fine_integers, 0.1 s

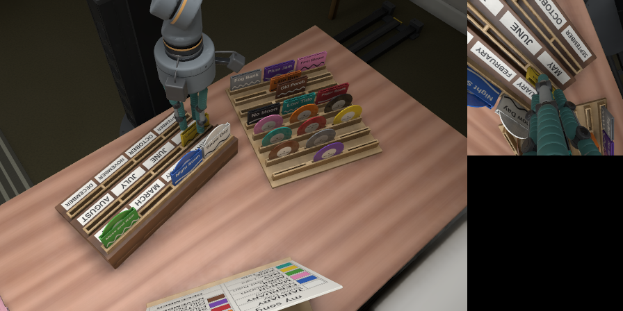R 468 -167 98, 0 -1 -100, -98 -19 0, 26. Base. Camera 922 -416 764, -43 33 -84, 61 79 0
46811,-16745,9846,24196,-19969,73,2550,0,0,0

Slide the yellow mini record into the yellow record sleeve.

47161,-16018,14046,23754,-20492,72,2554,0,1,0
